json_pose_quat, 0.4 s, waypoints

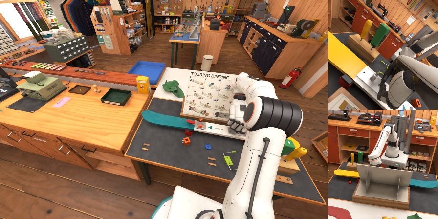R 583 -68 89, -6 1 -100, -96 -26 5, 0, tips 24 53 155, 26 77 157, 9 63 92, -14 60 82, -31 59 74. Base. Camera 19 185 700, 66 25 -70, 36 -93 0
{"arm": {"position": [0.583, -0.068, 0.089], "rotation": [0.013, 0.794, -0.607, -0.025], "gripper": 0.000, "thumb": [0.024, 0.053, 0.155], "index": [0.026, 0.077, 0.157], "middle": [0.009, 0.063, 0.092], "ring": [-0.014, 0.060, 0.082], "little": [-0.031, 0.059, 0.074]}, "base": [0.000, 0.000, 0.000]}

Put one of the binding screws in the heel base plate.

{"arm": {"position": [0.585, -0.069, 0.086], "rotation": [0.013, 0.794, -0.607, -0.026], "thumb": [0.025, 0.058, 0.153], "index": [0.027, 0.072, 0.155], "middle": [0.009, 0.063, 0.091], "ring": [-0.014, 0.060, 0.081], "little": [-0.030, 0.058, 0.075]}}
